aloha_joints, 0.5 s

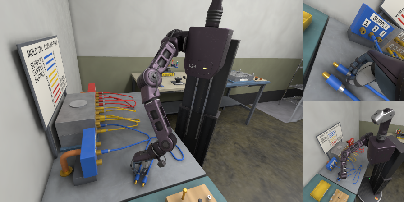R joints 64 -2 -135 61 -127 74 -16, 485 -62 13, 17 0 -99, 39 -92 7, 12, tips 13 24 105, 20 48 106, 5 49 105, -8 34 56, -18 33 50. Torso joints 842. Base. Camera 821 198 572, -75 -49 -44, -57 82 7
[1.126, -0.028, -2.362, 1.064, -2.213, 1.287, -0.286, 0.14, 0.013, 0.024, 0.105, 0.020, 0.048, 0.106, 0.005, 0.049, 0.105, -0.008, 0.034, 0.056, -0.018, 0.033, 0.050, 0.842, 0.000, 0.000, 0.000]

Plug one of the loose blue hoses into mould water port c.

[1.116, -0.031, -2.366, 1.046, -2.214, 1.283, -0.291, 0.00, 0.013, 0.026, 0.105, 0.020, 0.047, 0.105, 0.005, 0.040, 0.105, -0.008, 0.034, 0.056, -0.017, 0.033, 0.050, 0.841, 0.000, 0.000, 0.000]
